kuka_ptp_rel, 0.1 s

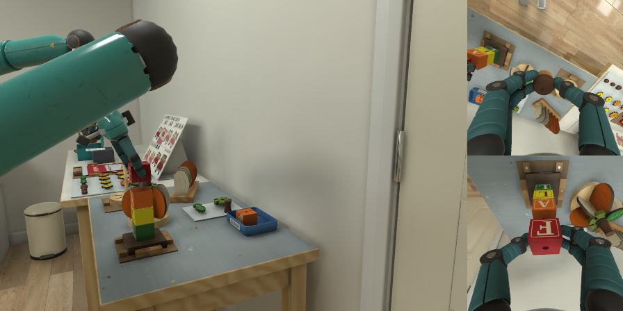R joints 143 46 -83 107 94 -92 17, 492 -11 193, 40 -11 -91, 28 96 1, 39, tips 0 -28 145, 12 28 146, -12 28 147. L joints 159 75 -103 100 -55 96 150, 467 202 265, 0 0 -100, -10 99 0, 22, tips 0 20 145, 12 -19 146, -12 -20 146. Torso joints 359. Base. Camera 130 -718 361, 68 71 -18, 72 -69 -2

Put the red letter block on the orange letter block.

R: PTP_REL {A1 -0.53, A2 -0.05, A3 -0.24, A4 0.39, A5 -0.60, A6 0.34, A7 0.39}
R: GRIP(24.3)
L: GRIP(7.7)
